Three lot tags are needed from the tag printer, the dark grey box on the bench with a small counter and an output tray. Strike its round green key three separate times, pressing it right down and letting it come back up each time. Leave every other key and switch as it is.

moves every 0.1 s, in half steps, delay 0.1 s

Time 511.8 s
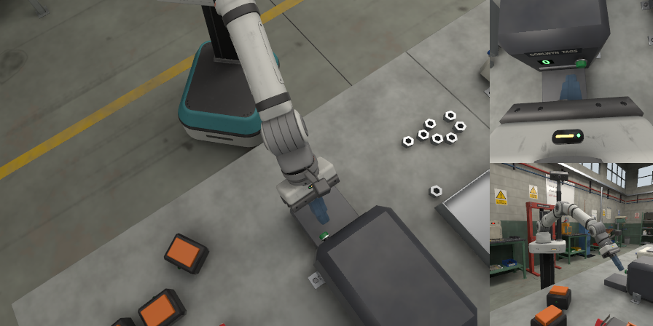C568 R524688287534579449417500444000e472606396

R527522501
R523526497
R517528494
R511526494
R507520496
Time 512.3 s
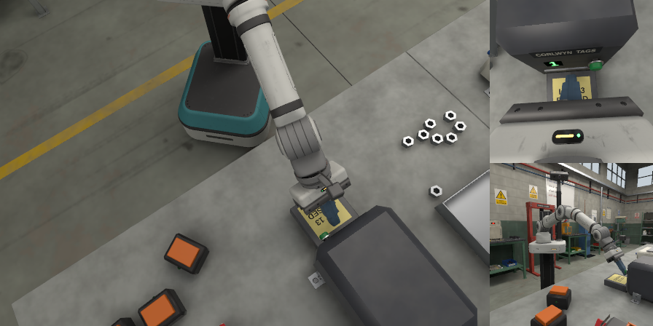C568 R529695286534579449417500444000e475614395

R503512497
R500506500
hold
hold
hold
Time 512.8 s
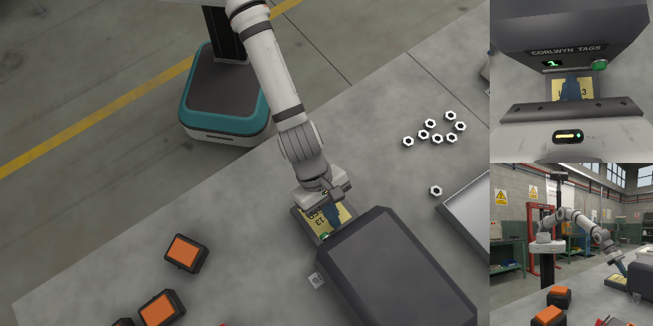C568 R529697286535579449417500444000e475616395

hold
R500510500
R500518500
R500520500
R500512500
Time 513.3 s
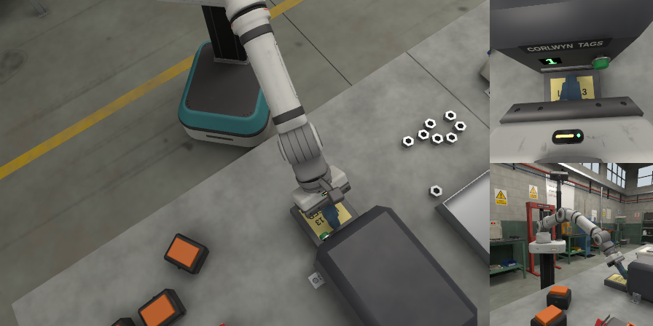C568 R529700285534579449417500444000e475618395

R497506506
R493506513501500501500
R482506527506500503500
R472506540509500506500
R465506553511500508500
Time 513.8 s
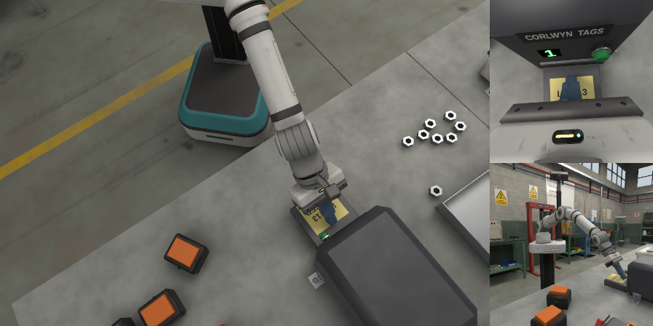C568 R527700289534580450417500444000e475614395

R463506556511500508500
R467506551511500506500
R469504546511500506500
R474500541509500506500
R476498538509500506500
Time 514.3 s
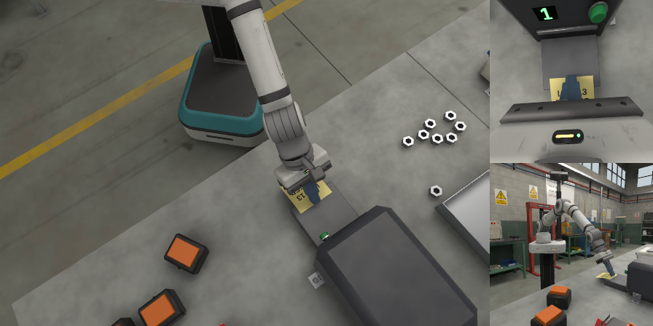C568 R519700301529585457417500444000e472601399

R475512537509500506500
R475526537509500506500
R475530537506500506500
R478518534506500506500
R485494524
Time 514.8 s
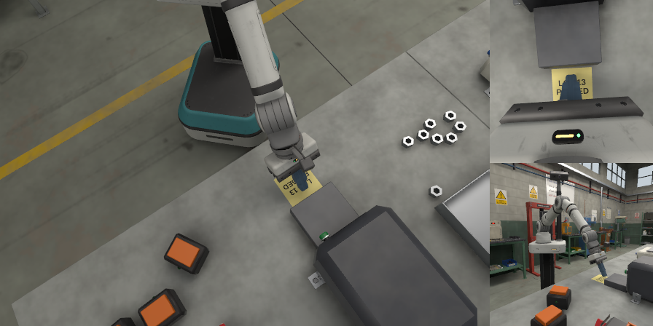C568 R512705311525589463417500444000e470595401

R492474511
R497474503
hold
hold
hold
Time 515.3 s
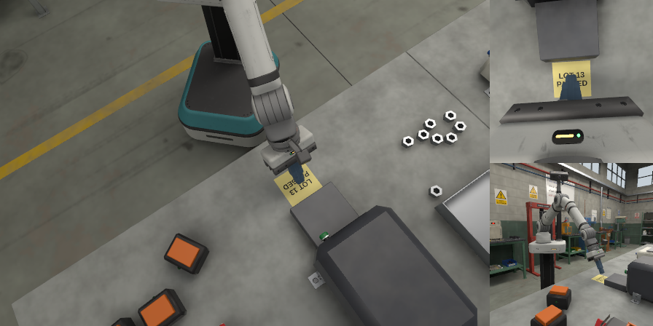C568 R511701313524590463417500444000e469591403

R507476479497500497500
R512456456493500493500
R512448431489500492500
R509452416486500492500
R512458408484500490500
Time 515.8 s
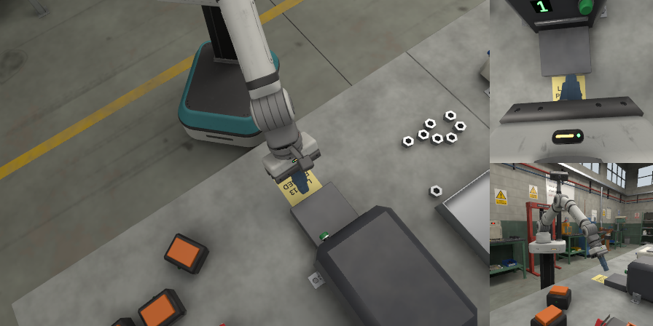C568 R513693303528586458417500444000e469593402

R517466408486500489500
R522480421487500490500
R525488437490500493500
R522494457493500496500
R517498471
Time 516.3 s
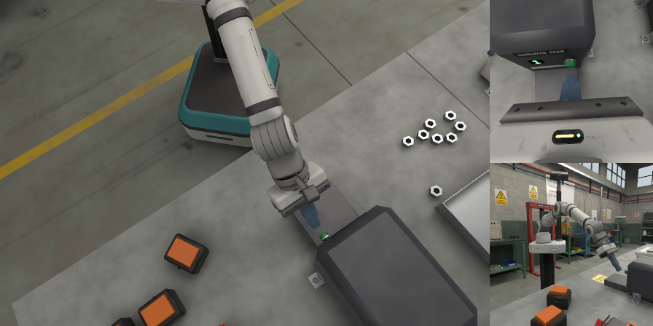C568 R518687283534579450417500444000e468607395

R512500481
R510500487
R507498493
R503498497
R496498510
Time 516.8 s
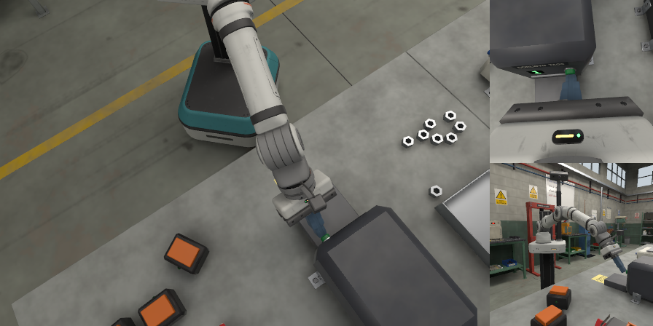C568 R520687279534579449417500444000e470615393

R486498523
R488498521
hold
R499502501
hold
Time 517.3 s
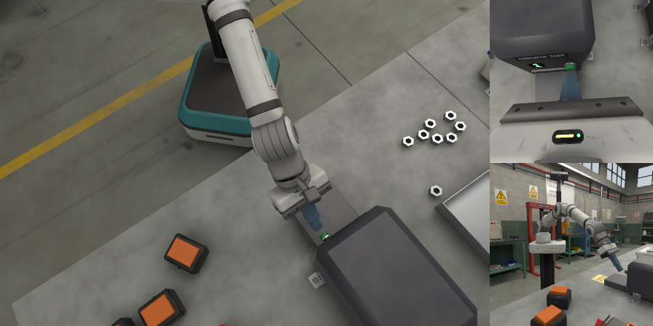C568 R518687282535579449417500444000e468608395

R500498503
R507500510
R516502518
R523506522
R527510521
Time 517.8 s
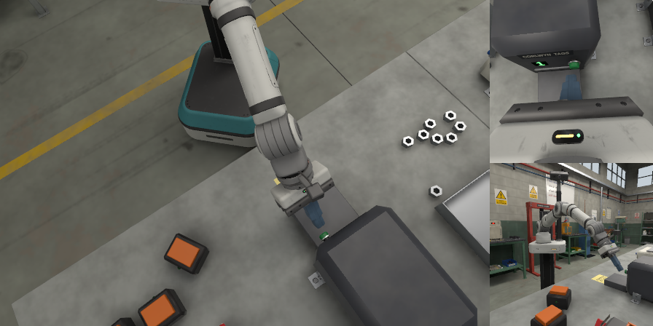C568 R520687284535579449417500444000e469607395

R530518512
R528522505
R525528500
R523530497
R518528496
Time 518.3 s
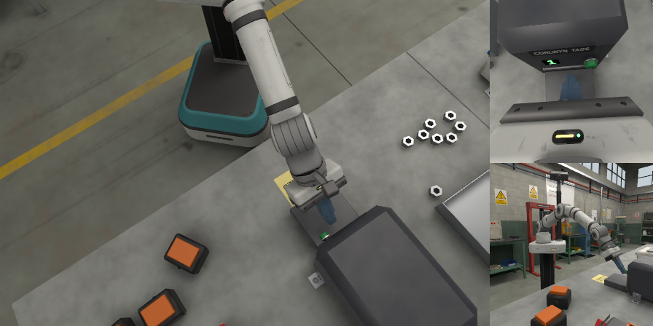C568 R528693286535579449417500444000e474611396

R513526496
R506520497
R503514497
hold
hold
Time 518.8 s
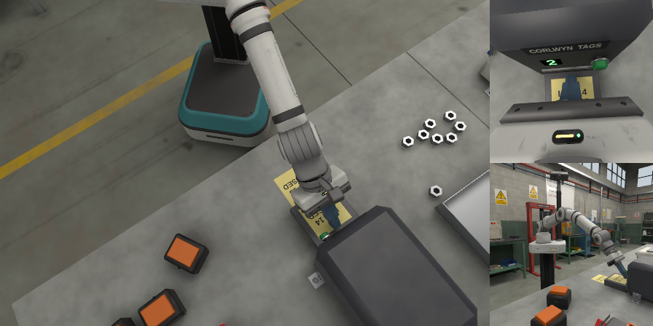C568 R529698286535579449417500444000e475617395

hold
hold
R500500500
hold
hold
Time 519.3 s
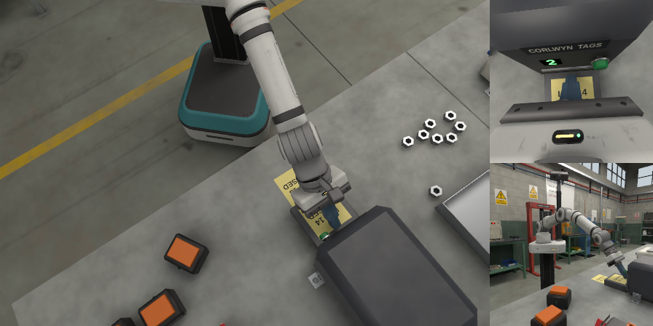C568 R530698285535579449417500444000e475617395

R500504500
R500508500
R500510500
R499508501
R497504506501500501500
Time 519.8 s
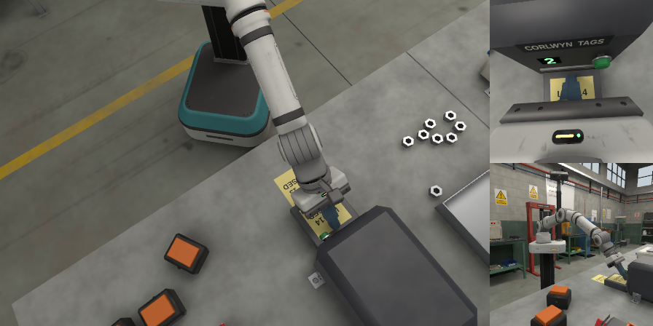C568 R529700285535579449417500444000e475618394

R492506511
R482506527504500504500
R471506541509500506500
R467506551510500507500
R464506554511500508500
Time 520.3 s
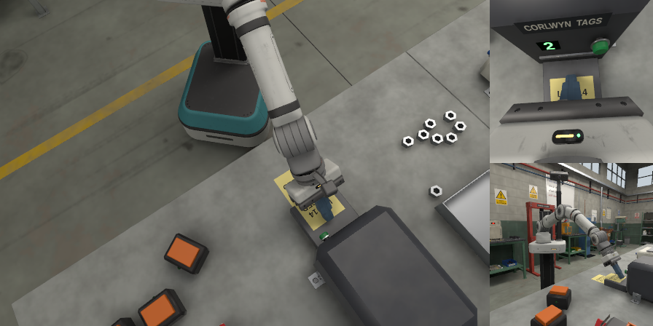C568 R525700291533581451417500444000e474611396

R465506553510500507500
R469504546511500506500
R472500540509500506500
R475498537509500506500
R476510538509500506500
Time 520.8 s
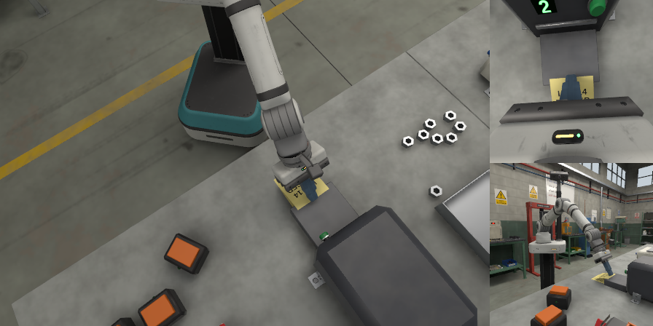C568 R517700304528586458417500444000e471597400

R475526537509500506500
R475530537507500504500
R478520534506500503500
R486492523503500503500
R493474510503500503500
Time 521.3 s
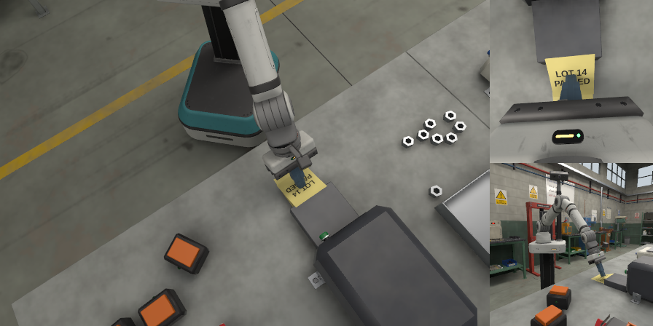C568 R511704312525590463417500444000e470594402

R499474501
R499490501
hold
hold
R500512500
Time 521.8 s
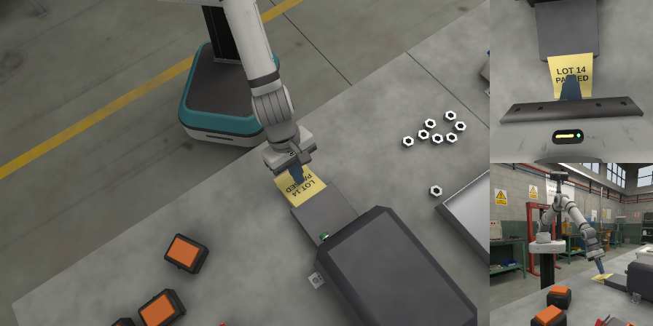C568 R511701313524590464417500444000e469592403

R500524500
R500526500
R500518500
R497508506
R493504510
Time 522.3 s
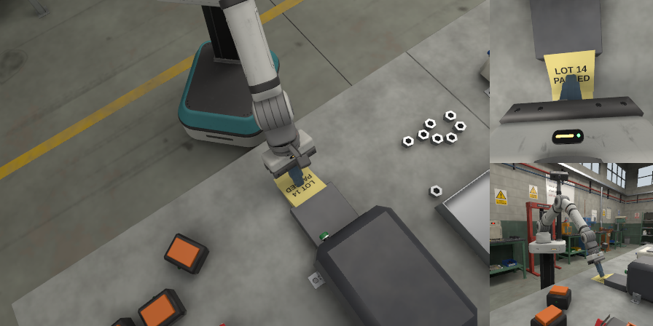C568 R511706313524590464417500444000e470594401

R490506513
R489508514
R492508511
R493502510
R497482506
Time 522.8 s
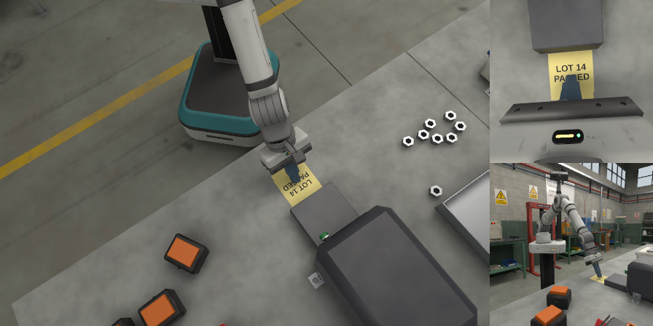C568 R509707316524590464417500444000e469593402

R500466503
R499472501
R499488501
hold
hold
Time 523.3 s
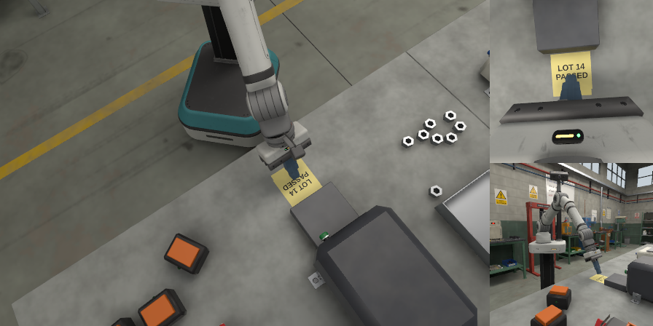C568 R509703316524590464417500444000e468589403

hold
R508476474494500497500
R515454447490500493500
R516442423489500492500
R516446409487500490500
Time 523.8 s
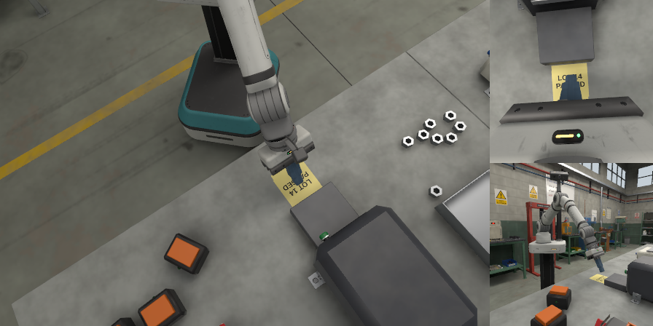C568 R511695307528587459417500444000e468591402

R521454398484500490500
R526464396484500490500
R529476411489500492500
R529486430490500493500
R525494454
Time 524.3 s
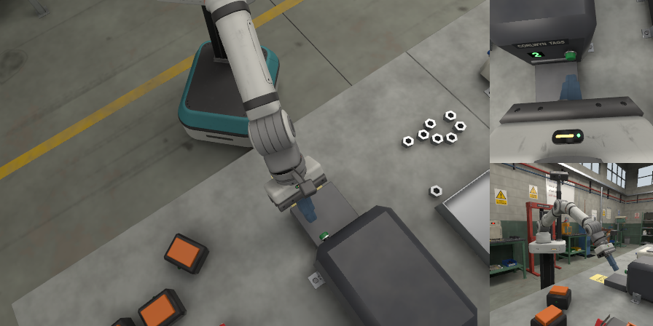C568 R517687284534580450417500444000e468607395

R519496471
R512498481
R510500487
R506500491
R503500497
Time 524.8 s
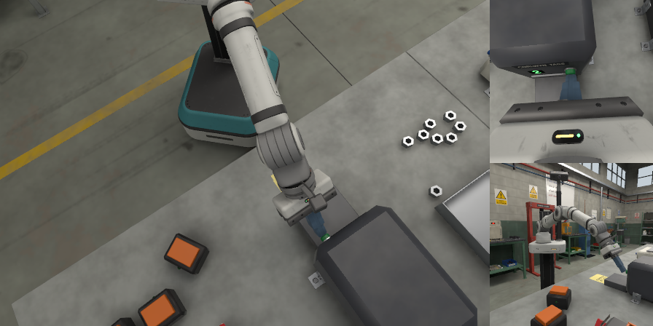C568 R520687279534579450417500444000e470615393

R494500509499500499500
R485500521
R486500520
hold
hold
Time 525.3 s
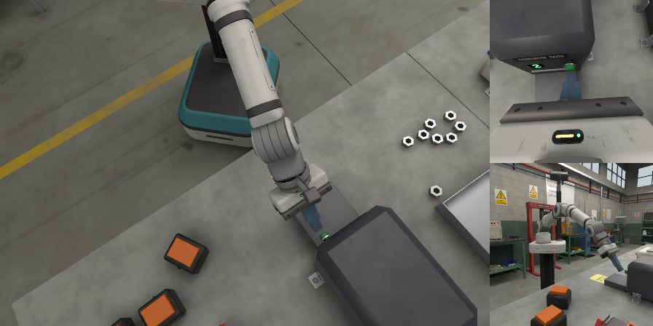C568 R518687282535579449417500444000e469608394

hold
R486494520500500500540
R474490539500500500540
R463476556500500500540
R458466563500500500540
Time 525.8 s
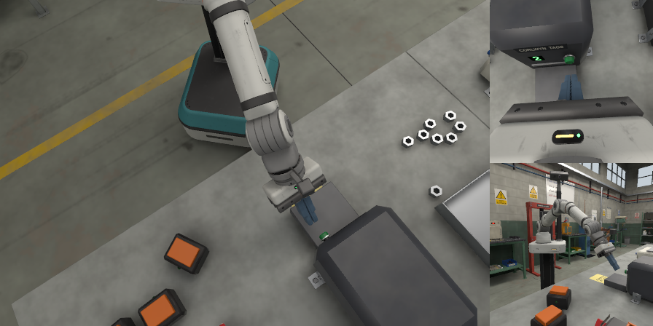C568 R514685289535579449417500444010e466598398

R460450561500500500540
R464438557501500501540
R468430550501500501540
R471428541501500501540
R478438531500500500540
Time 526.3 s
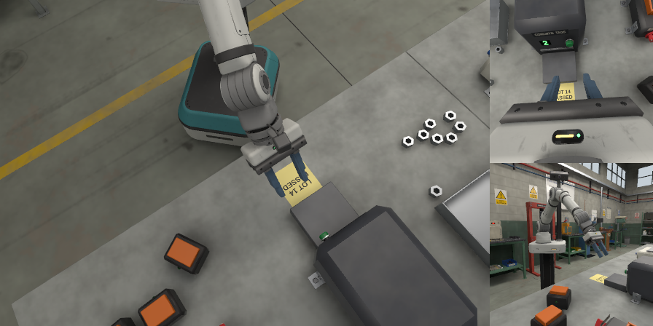C568 R505669302534579449417500444055e460577410

R486454520500500500540
R493476510500500500540
R499490501500500500537
R500500500
hold
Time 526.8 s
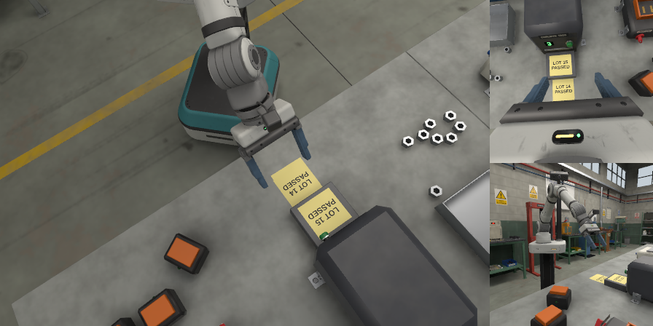C568 R502663305534579449417500444100e458572413

hold
hold
hold
hold
hold
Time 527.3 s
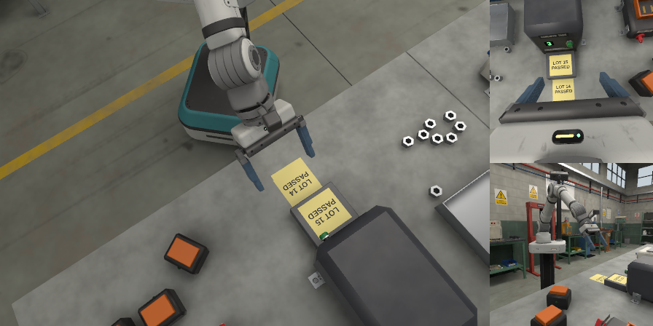C568 R503663305534579449417500444110e458572413

hold
hold
hold
hold
hold
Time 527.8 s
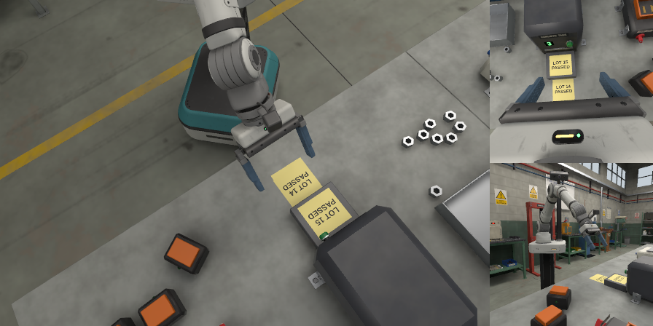C568 R503663305534579449417500444110e458572413

hold
hold
hold
hold
hold
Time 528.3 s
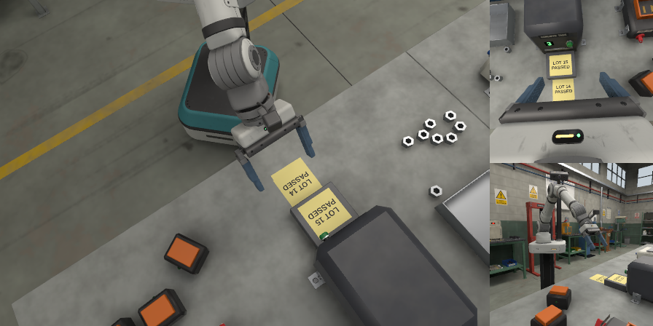C568 R503663305534579449417500444110e458572413

done
